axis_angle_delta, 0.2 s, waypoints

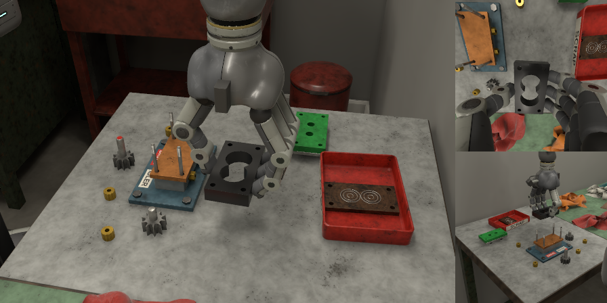R 626 -52 108, 1 0 -100, 100 6 1, 52, tips 0 -40 175, 30 35 178, 0 35 178, -30 35 178. Base. Camera 780 -533 512, -26 75 -60, 95 31 -3

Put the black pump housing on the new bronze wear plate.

position: -4.0 2.4 2.9; rotation: -0.01 0.48 0.87 0.6; gripper: 3.7; thumb: 0.0 2.9 -1.0; index: 0.0 -1.7 -0.4; middle: 0.0 -1.8 -0.4; ring: 0.0 -1.8 -0.4
base: 0.0 0.0 0.0
